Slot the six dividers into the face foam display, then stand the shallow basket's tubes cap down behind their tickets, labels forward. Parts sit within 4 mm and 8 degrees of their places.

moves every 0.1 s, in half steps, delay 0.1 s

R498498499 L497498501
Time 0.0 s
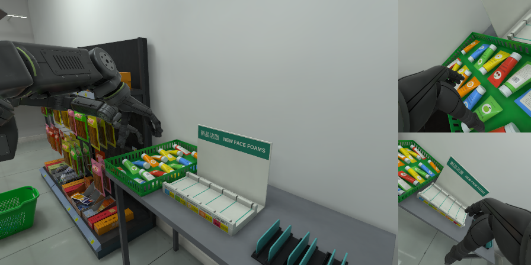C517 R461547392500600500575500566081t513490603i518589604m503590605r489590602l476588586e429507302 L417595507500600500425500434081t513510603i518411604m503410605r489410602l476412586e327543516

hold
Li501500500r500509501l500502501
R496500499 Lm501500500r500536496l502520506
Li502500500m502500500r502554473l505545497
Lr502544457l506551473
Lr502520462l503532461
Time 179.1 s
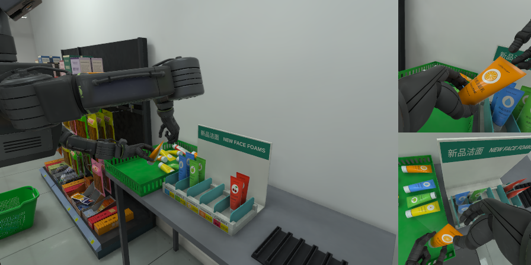C517 R466574469450583526586552499028t513519605i520560605m505560606r492534555l482533550e491509387 L451598476586552499486521403033t512484604i520439606m505439605r492465547l482465543e340577481

R477534506t500505500i500495500m500494500
R482524505t500505500i500495500m500494500
Rt500505500i500495500m500494500
Rt500505500i500495500m500494500
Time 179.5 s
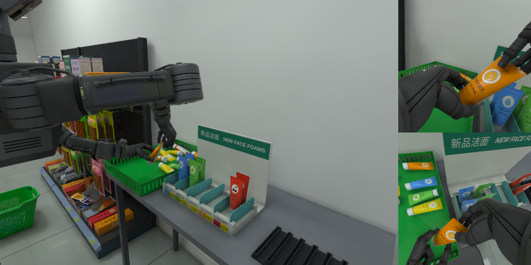C517 R463580470450582528585552500014t513526605i520554605m505552606r492534555l482533550e491513389 L451598477585552499486521403033t512484604i520439606m505439605r492465547l482465543e340577481

Rt500506500i500495500m500494500
Rt500505500i500495500m500494500
Rt500501499i500495500m500499499
Ri500494500
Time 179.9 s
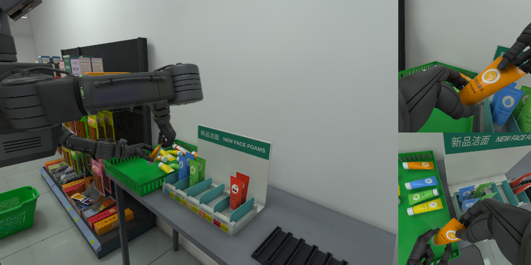C517 R462580470450582528585552500006t513529606i520548606m506547607r492534555l482533550e491513389 L451598476585552499486521403033t512484604i520439606m505439605r492465547l482465543e340577481

Rt500506498i500499499m500496498
Rt501513497i499497498m499493498r500500499l500500499 Lt503478495r500499500
Rt501518495i498495497m499492497r500500497l500500498
Rt502518494i498493497m499491496l501500498 Lt502489498i499506499m500505499
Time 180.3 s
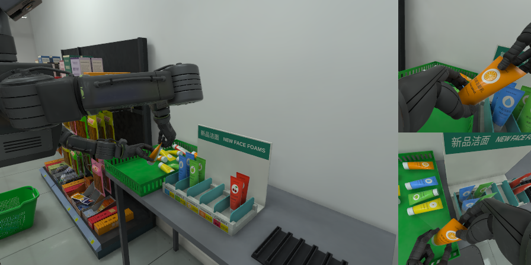C517 R462580470450582528585552500004t513530605i520547605m505546606r492534555l482533550e491513389 L451598477585552499486521403033t512484604i520439606m505439605r492465547l482465543e340577481

Rl501500498 Lt500500499i500501500m500501500r500501500
Rr500500498l501500498 L497498498t500501500i500499500m500499500
Rr500500498 L496496499t500501500i500498500m500498500
L487492498t500501500i500497500m500497500e493492510
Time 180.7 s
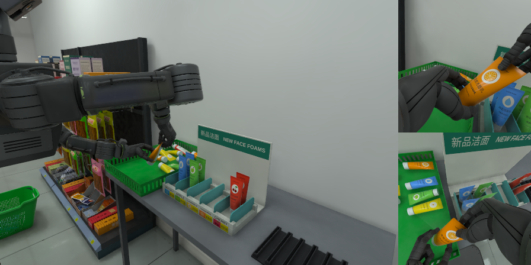C517 R462580470450582528585552500003t513531605i519547605m505546606r492534552l483533547e491513389 L450598476586552499486521403037t511487604i520437606m505438606r492465547l482465543e340577481

Rr500500498l500500498 L474482499t500502500i500497500m500497500
R502498497501500498500 L464480507501502506500t501503500i500496499m500495499r500500502l500501503
R508496491501496496500 L462480520505506518500t501502500r500501505
R521496483500490493500r500501498l500501498 L474492533508510527500i500498500m500498500r500501504l501502505
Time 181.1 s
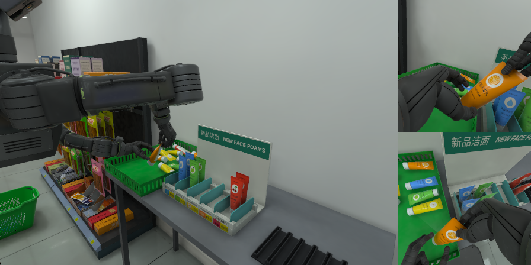C517 R463580470450582528585552500003t513531605i519547605m505546606r492533550l482533545e491513389 L446595477585553499485521403043t512489604i520433605m505434605r492465548l481466544e337575483

R537494472499482487500e511484471 L495506543511512537500t501500500
R553494462499476480500 L512518550510512541500r500499503l500500502
R566492451500470476500 L522524552511512544500i500501500l500500501
R574490447498468474500t501516494m499490495r499501499l500501499 L523524550512514545500r500500503l500500501
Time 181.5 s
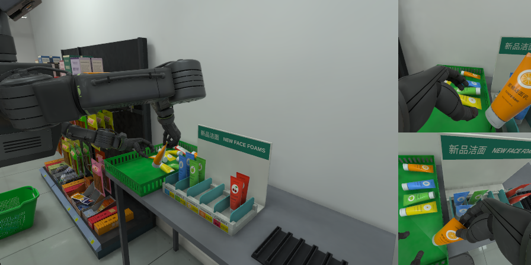C517 R470579465455586523589544510003t513531605i519547605m505546606r492534548l482534543e493511385 L445597485571570497474522406044t513489604i520432606m505433606r492466553l482467548e336568489

R576490443498466472500 L525524549512514545500l500500501e550460533
R576490443498466472500 L523524550512514545500l500500501
R574492442498466472500 L523526550511514547500l500500501
R576490443499464473500e509490431 L523526550511514547500
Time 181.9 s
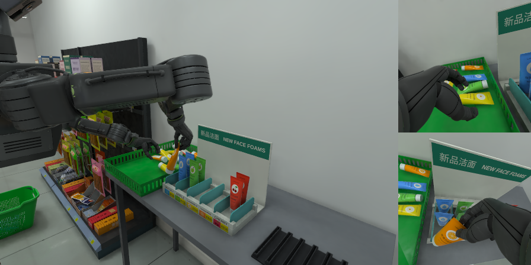C517 R483578455466593514591530528003t513531605i519547605m505546606r491535547l482535543e496509373 L449603494549587498461520410044t513489604i520433605m505433606r492466555l482467549e344561494

R574492442498464472500 L523526550511514544500
R574490442498466472500 L525526552511514544500
R573492444498466472500 L525526552511512544500
R575492445499466473500 L523526550512512545500
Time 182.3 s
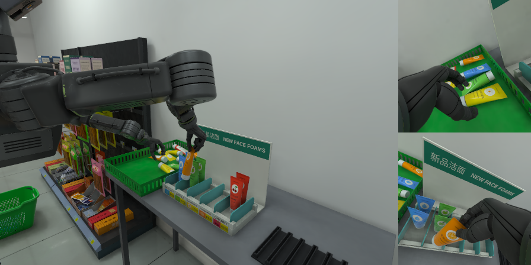C517 R497577445479598507587515547003t513531605i519547605m505546606r491535547l482535543e497508361 L452608503524597500449513415044t513489604i520433605m505433606r492466555l482467550e354556497

R575492445499466473500e496502432 L525528549512514545500
R574498449498466474500 L522526545512514542500
R576504460498468474500 L519522540509512536500
R575518479498474479500 L512516528507508525500
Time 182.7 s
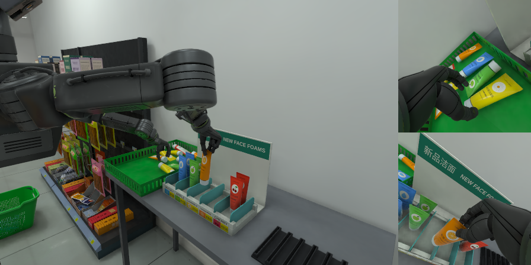C517 R511576436494600504577502564003t513531605i519547605m505546606r491535547l482535543e497508348 L456613512498600506440503420044t513489604i520433605m505433606r492466555l482467550e367553496

R569534502499482484500 L506506516505504513500
R560544522500490490500
R549546534
R535538534
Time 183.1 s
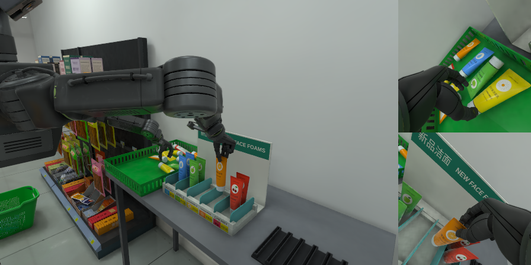C517 R525583438502600503569496572003t513531605i519547605m505546606r491535547l482535543e498512350 L457615515489599509438500422044t513489604i520433605m505433606r492466555l482467550e373551494

R523528526501500498500
R511516515e501502530
R504506508e501500520 Le504496501
hold
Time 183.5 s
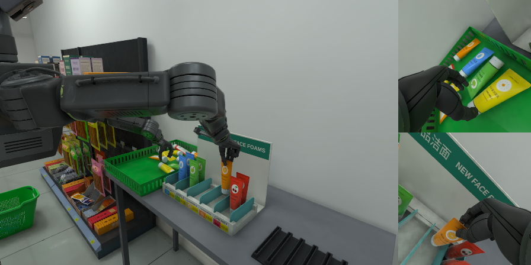C517 R529587441503600503569496572003t513531605i519547605m505546606r491535547l482535543e498514355 L457615515489599509438500422044t513489604i520433605m505433606r492466555l482467550e373551494

Rt500516494i499494498r500501500
hold
hold
R496498499
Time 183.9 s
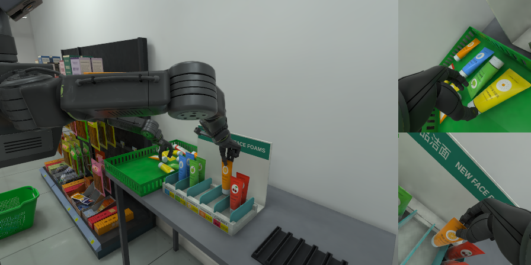C517 R529587442503600503569496572003t513531605i520547605m505546606r491536547l482535543e498514355 L457615515489599509438500422044t513489604i520433605m505433606r492466555l482467550e373551494

hold
L497500501
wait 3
R497502501500496500500t499516494m499489494 L497512501500502500500
R499506502500494500500 L497524501500504500500
R501514503500492500500 L497540501499506502500
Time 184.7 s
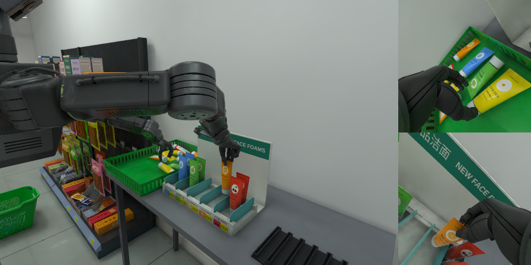C517 R529588442503600503569496573003t513531605i519547605m505546606r491536547l482535543e498514355 L457616515489599509437500422044t513489604i520433605m505433606r492466555l482467550e373551494

R502522501500492500500 L497546501
R500528500 L498550499500504500500
R498532499 L498546499
R496530499 L498540499
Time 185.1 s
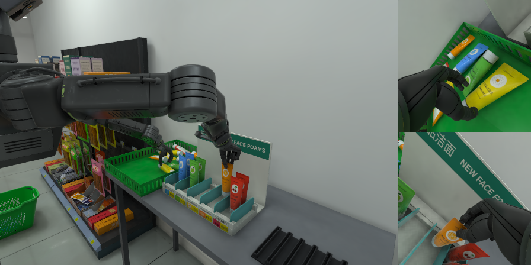C517 R529591442503600503565496576003t512531605i519547605m505546606r491536547l482535543e498515356 L457623515489599508435499424044t513489604i520433605m505433606r492466555l482467550e374554492

R496526499 L497534498
R496518499 L496520499
R497510501 L496510499
R497504501
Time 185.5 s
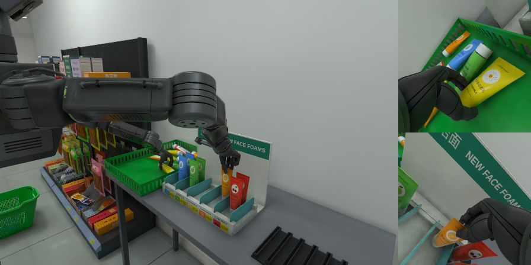C517 R529596442502600503565496576003t512531605i519547605m505546606r491536547l482535543e498518357 L457630515489599509435499424044t513489604i520433605m505433606r492466555l482467550e376557490

hold
hold
Rt500512496i499495498m500492495 L498500499t500497501i500503500m500503500
Rt500504499i500498500m500497499 Lt500495501i500505500m500506500
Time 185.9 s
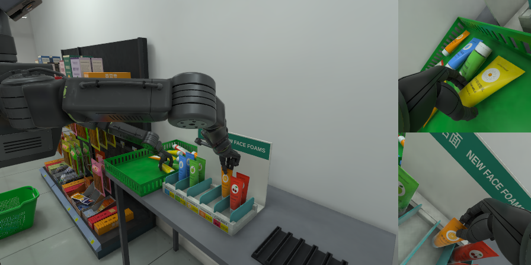C517 R529597442503600503565496576003t512531605i519547605m505546605r491536547l482535543e498518357 L457630515489599509435500424044t513489604i520433605m505433606r492466555l482467550e376558489

Rt500499500i500501500m500501500 L498500499t500495500i500505500
Rt500499500i500502500m500501500 L498500499t500495500i500505500m500506500
Rt500499500i500502500m500502500 Lt500500499i500501500m500506500
Rt500498500i500503500m500502500 Lt500495499i500503499m500502499
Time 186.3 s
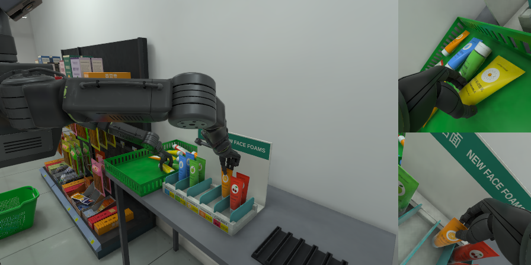C517 R529597442503600503565496576007t512528605i520549606m505547606r491536547l482535543e498519357 L457630515489599509435500424035t513486605i520437606m505439606r492466555l482467550e376558489

Rt500496500i500504500m499505500r500499501l500499501 Lt501486498i499506499m500505498r500500498l501500499
Rt500498500m500505500r500499504 Lt501478495i499509498m500508496l501500498
Rt500499499i500501500m500503500r500499503l500499504 Lt502477495i499510498m500509497r500500497
Rt500501499m501501500r500499506 Li499511498m500510497l500500498
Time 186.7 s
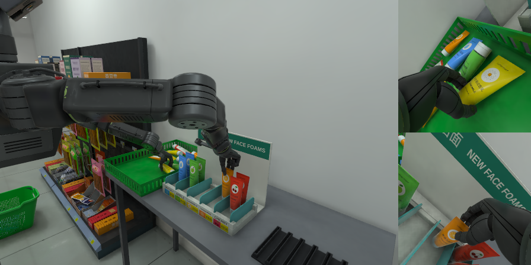C517 R529597442503600503565496576014t512526605i520553606m505553606r492535550l482534544e498519357 L457630515489599509435499424033t513484604i520438605m506439605r492466553l482467548e376558489

Lm499511497r500500498l500500498
Rr500499504l501499504 Lr500500498
Rr500500502 Lr500500498l500499498
hold
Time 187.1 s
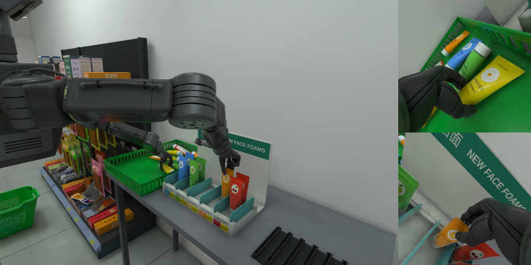C517 R529597442503600503565496576013t512526604i520552606m505553606r492534555l482533548e498519357 L457630515489599509435499424033t513484605i520438605m505440605r492466551l482467546e376558489

R496496499l500500501 Lr500500498l500499498
hold
hold
Lr499499499l500499499
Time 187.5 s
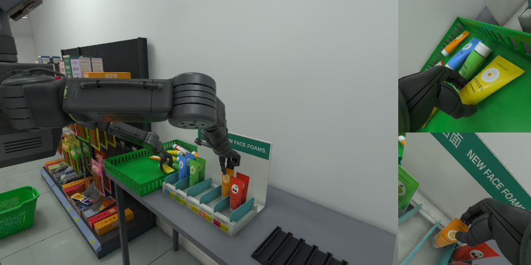C517 R529597442503600503565496576013t512526604i520552606m505553606r492534555l482533550e498519357 L457630515489599509435499424033t513484605i520438605m505440605r492466549l482466544e376558489

hold
hold
R494484498t500495500i500506500m500505500 L498482499
R491468496t500491500i500510500m500509500 L498462499r500499499
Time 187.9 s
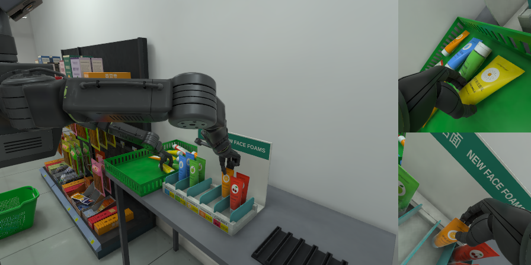C517 R529597442503600503565496576014t512526604i520552606m505553606r492534555l482533550e498518357 L457630515489599509435499424033t513484605i520438605m505440605r491465548l482465543e376558489

R480442498501504503500e498484482 L497432501e491466523
R466428503500508507500 L496410499498500499500e488456531
R445436520500518514500 L495394497498498496500
R426454536498526520500 L492394490497496491500
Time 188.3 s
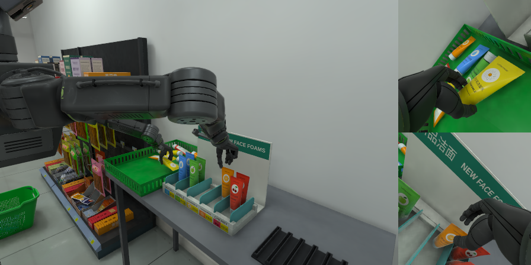C517 R525587442500600504568497574031t512518604i520562606m505561606r492534555l482533550e498516354 L457619515489599509435500424033t513484605i520438605m505440605r491465547l482465543e374553493

R413470549497534525500 L489416480493492478500
R409476554498536528500 L486442471491488467500
R407478553498536528500e495488567 L482466463489484460500
R407478553498536528500e491484572 L481478457490484459500
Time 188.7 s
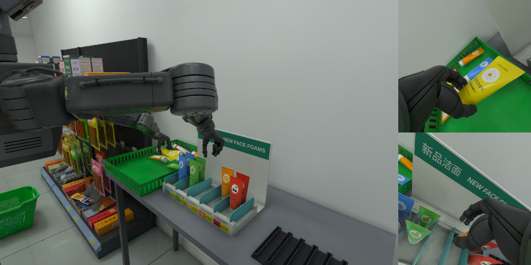C517 R511582451486599504580509559032t512518604i520562606m505561606r492534555l482533550e498513361 L456605512503600505439506421033t513484605i520438605m505440605r491465547l482465543e367549498

R407478553498536528500 L481484457490484459500
R407478553498536528500 L482488459489484456500
R409478551498536528500e484490569 L484490460489484456500
R410478549498536528500e479482573 L484490460489484456500
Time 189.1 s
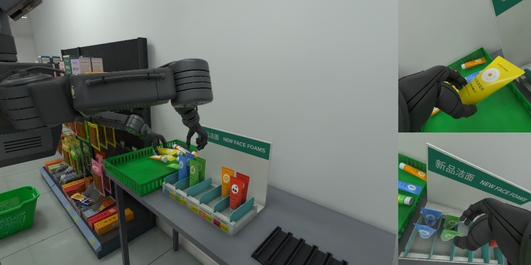C517 R494578460471595507588524540032t512518604i520562606m505561606r492534555l482533550e496511372 L454602504528596500450515414033t513484605i520438605m505440605r491465547l482465543e357553498

R410478549499536526500 L484488457490484459500
R410480549499536526500 L484488457490484459500e463532484
R409480551498536528500 L482490456490484459500
R413482549498534528500 L484490457489484456500
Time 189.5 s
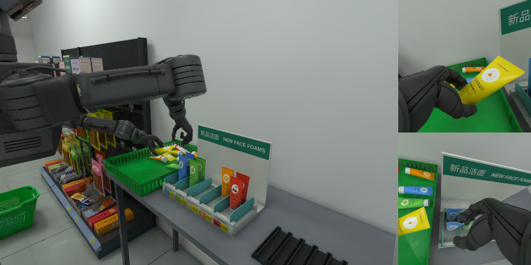C517 R479575469458590514590539520032t512518604i520562606m505561606r492534555l482533550e493508384 L452600497551586499463520409033t513484605i520438605m505440605r491465547l482465543e349559495

R425484541498528523500 L485492455489484456500
R443486529500522517500 L486490456489484456500
R467490516 L486490454490484459500
R484496506501506506500 L486490456490484459500e481542465
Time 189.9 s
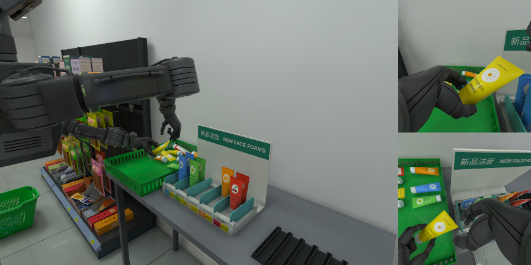C517 R466572476450584521586550505032t512518604i520562606m505561606r492534555l482533550e488509393 L450598490571570500478522405033t513484605i520438605m505440605r491465547l482465543e343567490

R496498499 L489494460492486463500e484536467
L491494467493490468500
L495496479496494481500
hold
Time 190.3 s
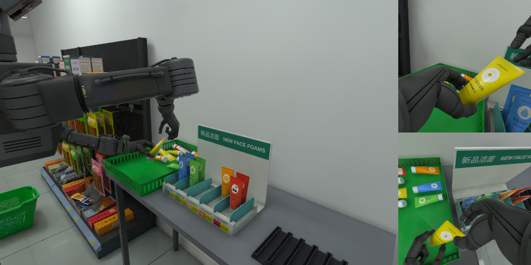C517 R465572477449583522586552503032t512518604i520562606m505561606r492534555l482533550e488509394 L449596484585553503491520403033t513484605i520438605m505440605r491465547l482465543e339574484

L498498496499498497500
hold
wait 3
R501500496 L499498497
L501498496
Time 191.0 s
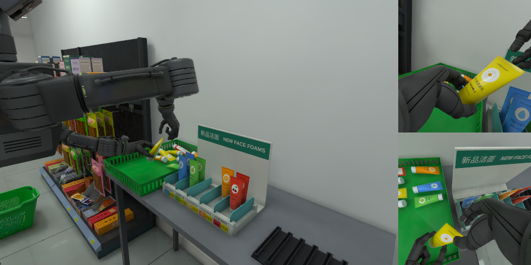C517 R465572477449583522586552503032t512518604i520562606m505561606r492534555l482533550e488509394 L449596483586552503492520402033t513484605i520438605m505440605r491465547l482465543e339574483

hold
hold
hold
hold
R490510500t501505500i500494500m500494500
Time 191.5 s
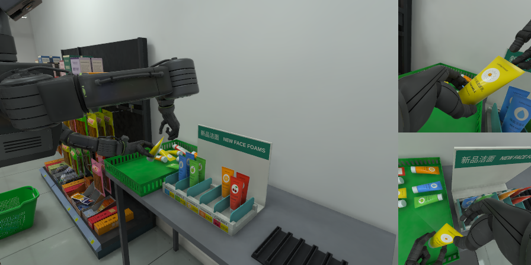C517 R465572477449583522586552503032t512518604i520562606m505561606r492534555l482533550e488510394 L449596483586552503492520402033t513484605i520438605m505440605r491465547l482465543e339575483

R483522503
R477532506t500505500i500494500m500494500e490508518
R478532507t500504500i500494500m500494500e490508518
R482520505t500504500i500494500m500494500e493508514
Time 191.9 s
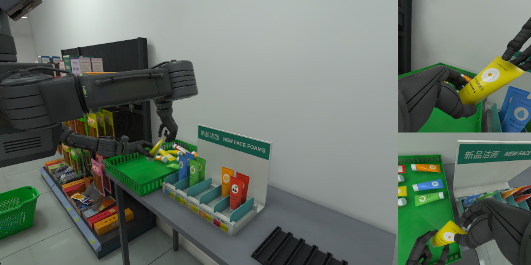C517 R463576477449583522586552504020t513523604i520556606m505555606r492534555l482533550e487511396 L449596483585552503492520402033t513484605i520438605m505440605r491465547l482465543e339575483

Rt500504500i500494499m500494499
Rt500504500i500494499m500494499
R499500497t500504500i500495500m500494500 L499500497
Rt500504500i500496500m500495500
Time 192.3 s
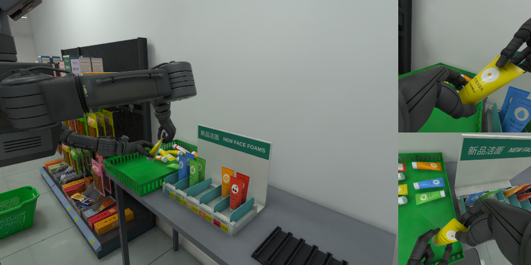C517 R461578478449583522586552503008t513527604i520548605m505548605r492534555l482533550e486512397 L449596483586552503492520402033t513484605i520438605m505440605r491465547l482465543e339575483

Ri500495500m499500500
Rt500503499i500498500m500498499
Rt501508498i499497499m500495498r500500499l500500499
Rt501513495i498495497m500493496r500500497l500500498
Rt501515495i498494497m499493497l501500498
Rt501515494i499493497m499492496l501501498 Lt500489498i499506499m500505498
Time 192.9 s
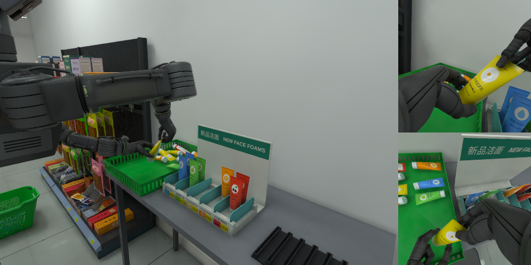C517 R461578478449583522586552503004t513529604i519545605m506545605r492534554l482533549e486512397 L449596483586552503492520402033t513484605i520438605m505440605r491465547l482465543e339575483

Rt501515495m499492497r500500498l501501498 L498498499t500501500i500501500m500501500
Rr500500498l500500498 L497496498i500499500m500499500
Rr500500498l500500498 Lt500501500i500498500m500498500
L487492498t500501500i500497500m500497500
Rt502515495r500500498l500500498 L472482498t500502500i500497500m500497500
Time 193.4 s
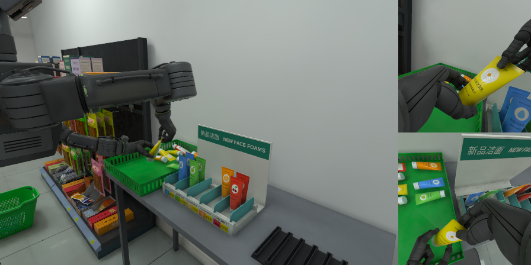C517 R461578478449583522586552503003t512529604i520545605m505545606r492534551l482533546e486512397 L449596483586552503492520402037t512487605i520437606m505438606r491465547l482465543e339575483

R502498494501498498500 L460480511501504506500t500503500i500496500m500495500r500500502l500501502
R507498490501496496500 L456484535503510514500t500502500i500498500r500501503l500501503
R518496481501490491500r500501498l500501499 L467496562505516525500r500502504l500502504
R531496470500482486500 L483512583509520533500r500501505l500500503e481430552
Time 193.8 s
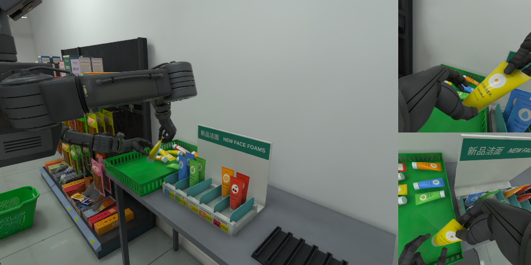C517 R462578478450584521586551504003t513529605i520545605m505545606r492534549l482533544e487512397 L443594485584554502489520403044t512489605i520433606m505433606r492465549l482466545e333571486

R544496458500474478500 L500524595510522538500t500499500l500500501
R554496450501470474500 L508532601509524540500r500499503l500500501
R560496445501466474500e522482447 L512532601509524540500r500500502l500500501
R560494442502466472500 L511530600509524540500
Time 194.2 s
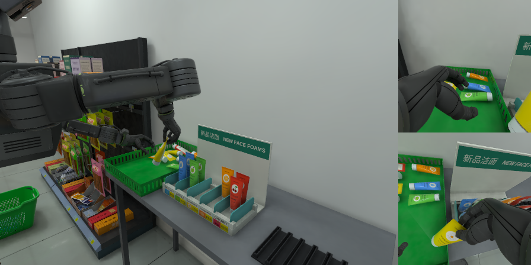C517 R470578470458590515590539519003t513529605i520545605m505545606r492535548l482534543e491509388 L442599503568573494470520407044t512489605i520433606m505432606r492466554l481466548e332557496

R560494442501466471500 L511530600509524540500l501501502
R560494442501466471500 L510530602509524540500
R560494442501464471500 L511532600509524540500
R560496442501464471500e515490433 L512532601510524541500e582440525
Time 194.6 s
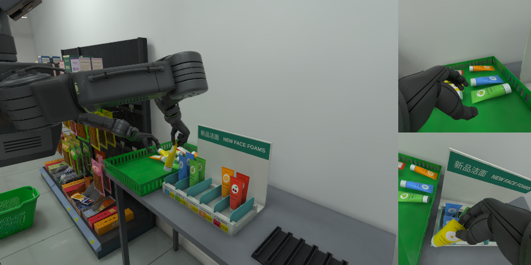C517 R480577462470595509590525535003t513529605i520545605m505545606r492535548l482534543e494507380 L443605518550586489454516413043t512489605i520433606m505432606r492466555l482467549e337550500

R561496440501466471500e512490430 L512532598510524541500
R558496441499466473500 L511530600510524541500
R562496443499466473500 L511526593510522538500
R564498450499466473500 L508518579508518530500
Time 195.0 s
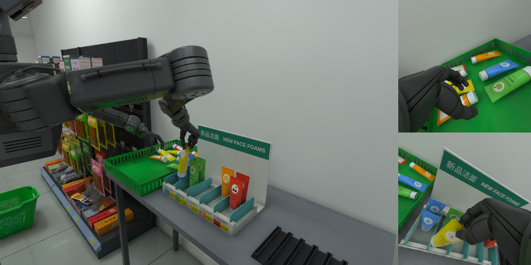C517 R491577452485599505583510554003t513529605i520545605m505545606r492535548l482534543e496505367 L444612536526596488438507421043t512489605i520433606m505432606r492466555l482467550e352541503

R570502466500470476500 L507512553507512522500
R572506487500474478500
R568510511501482484500e501506506
R560514529
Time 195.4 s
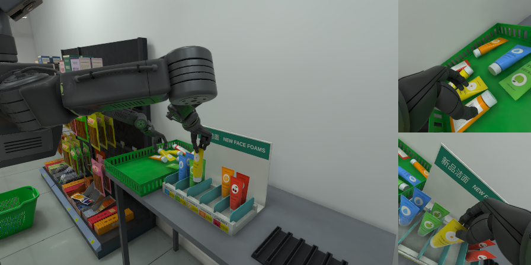C517 R504577446499600503572498569003t513529604i520545605m505545606r492535548l482534543e497507357 L446615547510599490431500427043t512489605i520433606m505432606r492466555l482467550e365539502

R548512536501496496500 L497500498
R534508531
R518504520
hold
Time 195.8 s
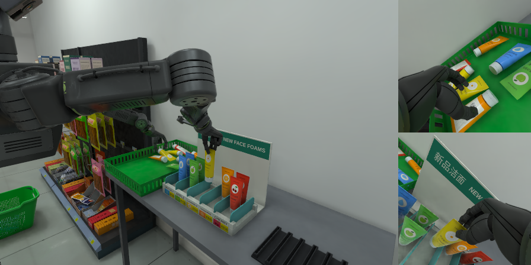C517 R514580451503600503569496572003t513529604i520545605m505545606r492535548l482534543e497508362 L446615548510599490431500427043t512489605i520433606m505432606r492466555l482467550e365539501

hold
hold
R498498499
hold
